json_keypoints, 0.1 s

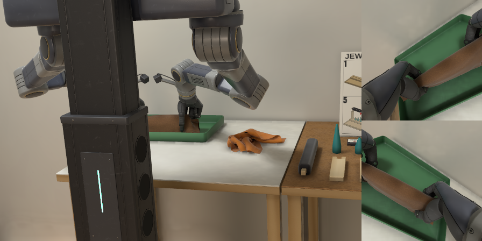R 583 71 817, -11 14 -98, 99 1 -11, 16, tips 15 24 125, 24 56 125, 4 55 127, -10 43 56, -22 42 51. L 583 242 817, -11 -13 -98, -99 -1 11, 0, tips 16 -35 124, 24 -52 126, 6 -48 123, -10 -44 55, -22 -42 51. Base. Camera -1115 -544 1281, 91 34 -24, 33 -94 -7
{"right": {"points": [596.9, 53.7, 935.3, 565.5, 70.3, 819.3, 601.2, 70.8, 815.2], "thumb": [14.7, 24.5, 124.9], "index": [23.6, 56.3, 125.1], "middle": [4.4, 54.6, 126.9], "ring": [-10.5, 43.4, 55.7], "little": [-22.0, 41.6, 51.1]}, "left": {"points": [595.5, 258.6, 935.3, 572.4, 242.3, 818.2, 592.6, 242.5, 816.0], "thumb": [15.5, -34.7, 123.7], "index": [23.9, -52.0, 125.7], "middle": [5.8, -48.0, 123.3], "ring": [-10.3, -43.6, 55.5], "little": [-21.9, -41.5, 51.0]}, "base": [0.0, 0.0, 0.000]}

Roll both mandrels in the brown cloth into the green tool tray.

{"right": {"points": [591.3, 53.9, 924.8, 560.9, 69.9, 809.3, 582.0, 70.2, 805.8], "thumb": [16.8, 48.8, 118.2], "index": [21.8, 47.1, 121.6], "middle": [4.9, 41.5, 120.1], "ring": [-10.7, 43.7, 55.4], "little": [-21.5, 41.6, 51.1]}, "left": {"points": [590.0, 258.7, 925.5, 560.7, 241.9, 809.9, 580.4, 241.9, 806.7], "thumb": [17.0, -51.9, 117.6], "index": [21.4, -42.1, 121.5], "middle": [5.4, -43.2, 120.4], "ring": [-10.8, -42.7, 55.5], "little": [-21.3, -40.8, 51.4]}, "base": [0.0, 0.1, 0.000]}
